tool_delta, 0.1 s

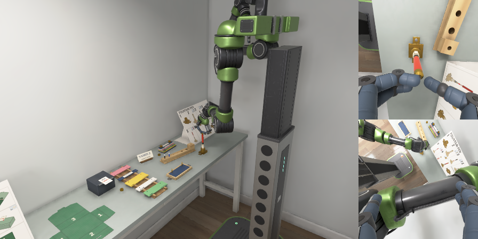R 403 94 1713, -13 99 0, -39 -5 92, 126, tips 0 -75 146, 12 74 147, -12 74 147. L 158 757 1719, 1 100 7, -76 -4 65, 11, tips 0 18 130, 12 -6 115, -12 -15 130. Base. Camera 1723, -1 35 94, 100 3 0

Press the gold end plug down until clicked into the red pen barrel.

R502503500500500500500 L501504498501500500509t500500500i500481522m500500500 B500500500
